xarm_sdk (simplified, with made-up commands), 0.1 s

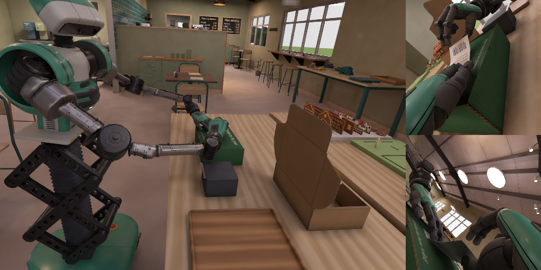R 638 44 923, 42 77 -48, -6 55 83, 24, tips 15 28 124, 24 67 126, 7 66 125, -10 40 66, -22 40 59. L 574 182 829, 21 -29 -93, -51 78 -36, 30, tips 55 -104 75, 27 -143 97, 4 -154 101, -18 -145 97, -40 -122 86. Base. Camera 496 -935 1315, 6 92 -39, 100 -5 5
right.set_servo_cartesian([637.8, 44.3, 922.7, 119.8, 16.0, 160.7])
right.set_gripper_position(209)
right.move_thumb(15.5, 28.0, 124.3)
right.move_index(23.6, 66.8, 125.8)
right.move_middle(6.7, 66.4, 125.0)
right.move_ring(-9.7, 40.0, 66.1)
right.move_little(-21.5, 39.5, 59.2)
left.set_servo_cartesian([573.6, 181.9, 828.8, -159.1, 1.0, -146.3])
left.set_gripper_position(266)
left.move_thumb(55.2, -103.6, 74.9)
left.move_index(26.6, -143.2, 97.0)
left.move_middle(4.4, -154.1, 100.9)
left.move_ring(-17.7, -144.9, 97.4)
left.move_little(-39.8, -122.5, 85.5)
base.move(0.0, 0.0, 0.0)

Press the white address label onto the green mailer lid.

right.set_servo_cartesian([639.9, 43.9, 921.3, 119.8, 15.9, 160.7])
right.set_gripper_position(218)
right.move_thumb(15.4, 27.7, 124.4)
right.move_index(23.5, 66.7, 125.8)
right.move_middle(6.7, 66.5, 125.0)
right.move_ring(-9.7, 39.9, 66.1)
right.move_little(-20.9, 39.6, 58.5)
left.set_servo_cartesian([570.9, 183.9, 815.7, -162.3, 0.1, -146.5])
left.set_gripper_position(137)
left.move_thumb(55.3, -103.5, 74.9)
left.move_index(27.6, -137.2, 103.0)
left.move_middle(3.4, -145.1, 111.0)
left.move_ring(-17.5, -139.0, 104.0)
left.move_little(-39.9, -122.3, 84.8)
